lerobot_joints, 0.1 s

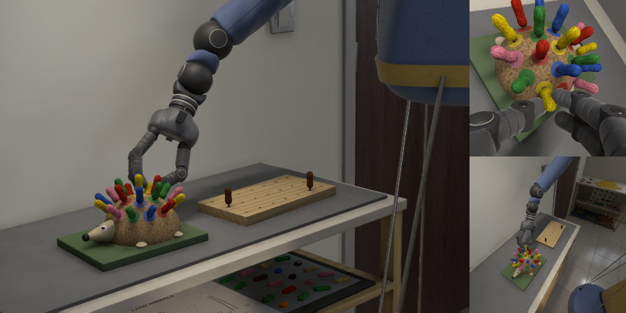R joints 76 65 -114 103 -22 12 101, 686 -308 900, 20 63 -75, 87 25 44, 8, tips 0 -14 177, 15 14 177, -15 20 178. Torso joints 902. Base. Camera 54 1146 1357, 28 -93 -25, -96 -28 -3
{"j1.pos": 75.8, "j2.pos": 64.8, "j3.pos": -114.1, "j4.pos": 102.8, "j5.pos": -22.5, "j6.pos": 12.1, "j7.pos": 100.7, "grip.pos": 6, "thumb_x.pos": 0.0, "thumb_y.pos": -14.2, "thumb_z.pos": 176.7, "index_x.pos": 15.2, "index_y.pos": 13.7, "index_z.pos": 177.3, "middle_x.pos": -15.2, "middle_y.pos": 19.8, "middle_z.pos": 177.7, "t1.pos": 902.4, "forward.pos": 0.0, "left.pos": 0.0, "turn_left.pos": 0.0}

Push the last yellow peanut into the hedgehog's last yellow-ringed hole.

{"j1.pos": 75.9, "j2.pos": 64.9, "j3.pos": -114.1, "j4.pos": 102.9, "j5.pos": -22.6, "j6.pos": 12.1, "j7.pos": 100.7, "grip.pos": 6, "thumb_x.pos": 0.0, "thumb_y.pos": -14.9, "thumb_z.pos": 176.0, "index_x.pos": 15.2, "index_y.pos": 15.2, "index_z.pos": 177.3, "middle_x.pos": -15.2, "middle_y.pos": 21.8, "middle_z.pos": 177.7, "t1.pos": 902.2, "forward.pos": 0.0, "left.pos": 0.0, "turn_left.pos": 0.0}
